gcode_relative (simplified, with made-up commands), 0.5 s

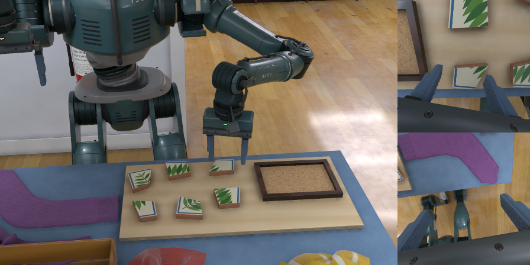R 366 -226 270, 0 0 -100, 0 -100 0, 110. L 442 232 65, 0 0 -100, -34 -94 0, 65. Base. Camera 1341 16 738, -83 14 -55, 17 99 -1

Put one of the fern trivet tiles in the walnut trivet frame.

T2 G91 G1 X-24.5 Y-1.0 Z1.4 A0.1 B0.6 C-1.5 S65.3
